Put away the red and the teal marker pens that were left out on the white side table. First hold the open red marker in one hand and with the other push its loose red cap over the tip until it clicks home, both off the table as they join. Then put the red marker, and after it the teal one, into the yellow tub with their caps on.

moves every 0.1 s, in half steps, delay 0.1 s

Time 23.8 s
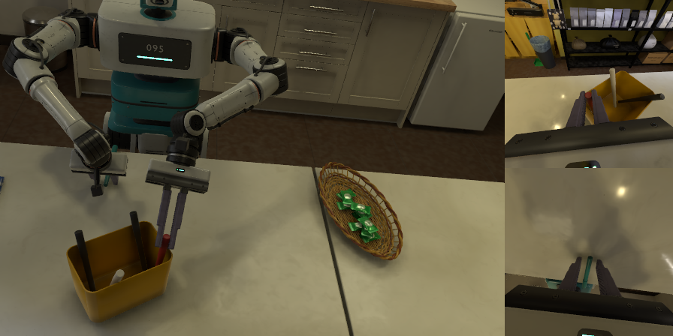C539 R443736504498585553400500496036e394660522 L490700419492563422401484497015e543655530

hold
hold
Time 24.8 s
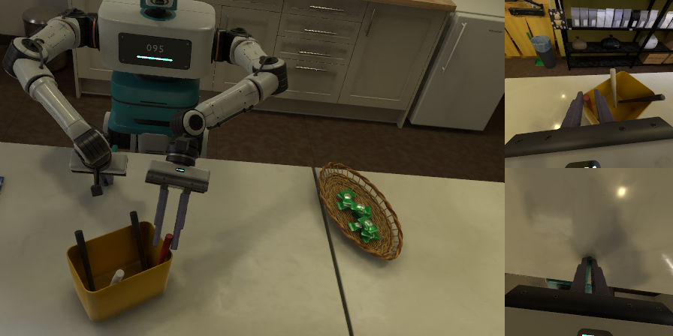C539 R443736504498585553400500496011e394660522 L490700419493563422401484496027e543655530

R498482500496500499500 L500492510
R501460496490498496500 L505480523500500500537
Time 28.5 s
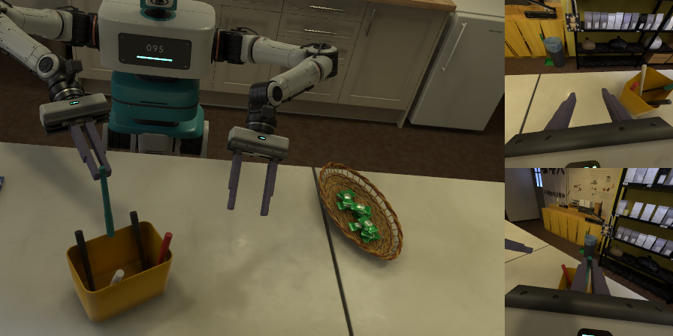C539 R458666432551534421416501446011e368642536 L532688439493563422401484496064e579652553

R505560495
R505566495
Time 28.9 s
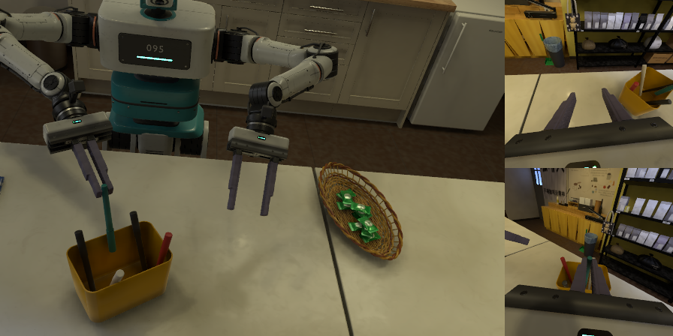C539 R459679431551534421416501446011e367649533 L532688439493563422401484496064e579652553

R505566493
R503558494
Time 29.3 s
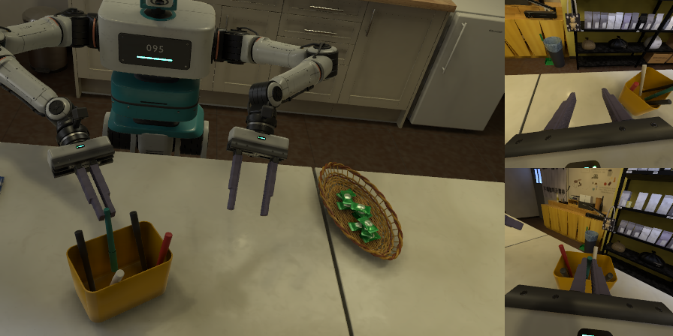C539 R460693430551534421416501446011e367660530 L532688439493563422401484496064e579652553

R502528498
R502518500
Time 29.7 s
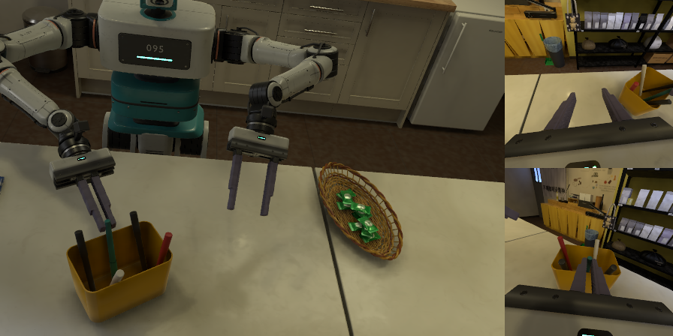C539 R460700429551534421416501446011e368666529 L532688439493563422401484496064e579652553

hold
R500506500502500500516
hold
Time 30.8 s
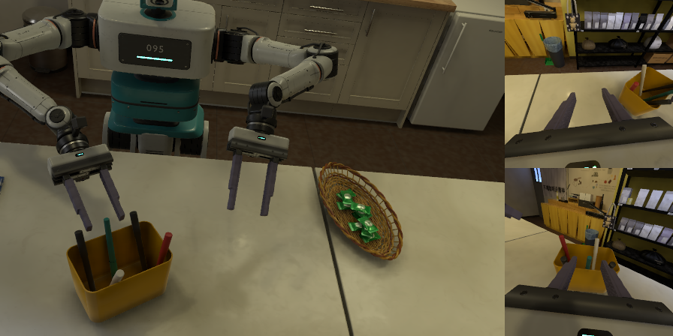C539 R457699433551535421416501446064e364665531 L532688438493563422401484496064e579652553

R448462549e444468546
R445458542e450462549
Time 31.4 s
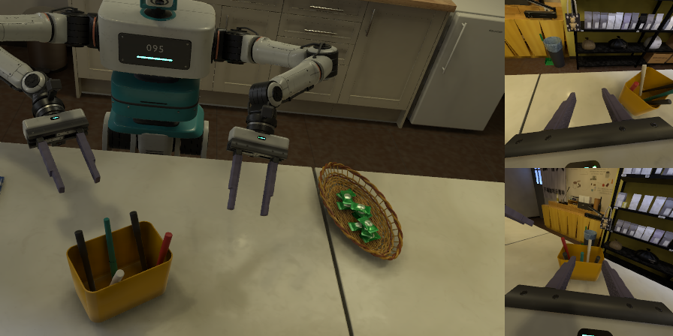C539 R442686447551534421416501446064e348657545 L532688439493563422401484496064e579652553

hold
hold
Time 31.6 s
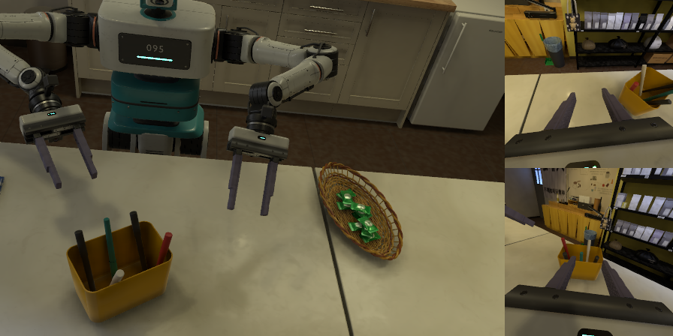C539 R440685448551534421416501446064e347656547 L532688439493563422401484496064e579652553

hold
hold
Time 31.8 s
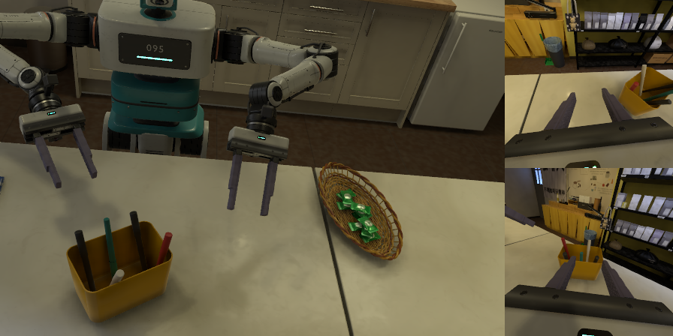C539 R440685448551534421416501446064e347656547 L532688439493563422401484496064e579652553

R500500500
hold
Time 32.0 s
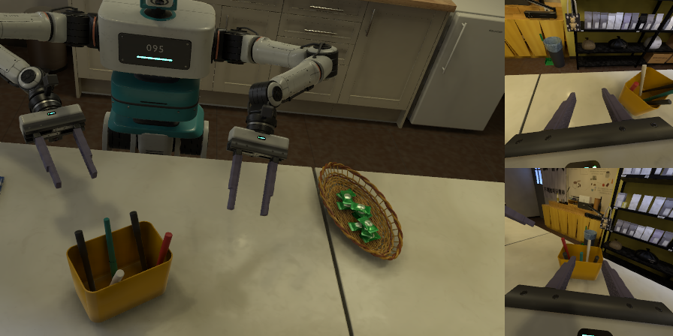C539 R440685448551535421416501446064e347656547 L532688439493563422401484496064e579652553

hold
hold
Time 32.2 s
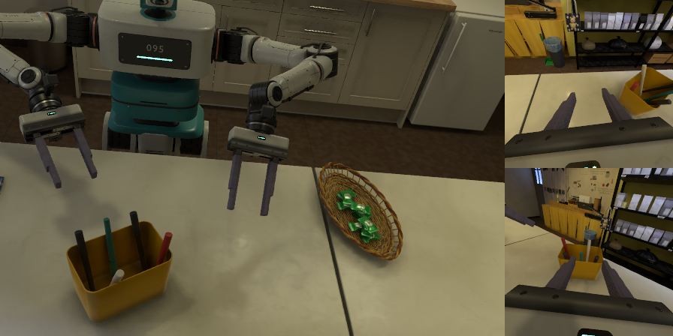C539 R440685448551535421416501446064e347656547 L532688439493563422401484496064e579652553

hold
hold
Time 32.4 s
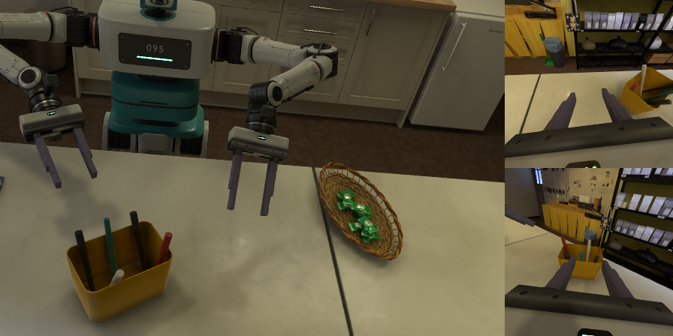C539 R440685448551535421416501446064e347656547 L532688439493563422401484496064e579652553

done
